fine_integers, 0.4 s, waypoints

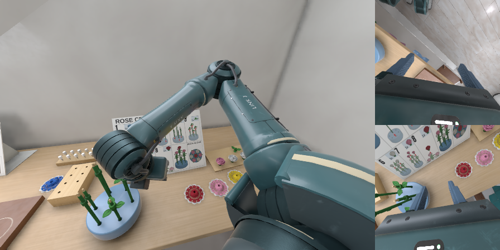R 354 -161 200, 35 -36 -87, -73 -69 -1, 52. L 338 331 235, 0 0 -100, 0 100 0, 110. Base. Head -43 30. Camera 96 -61 522, 64 -59 -50, -68 -73 0
35438,-16081,19991,26261,-11367,7059,5223,33779,33120,23452,-12,31415,-27,11000,0,0,0,-7464,5194

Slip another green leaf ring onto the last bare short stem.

34846,-31955,15549,22477,-16355,6104,5223,33785,33118,23452,-14,31414,-10,11000,-4,7,2,-7449,5196
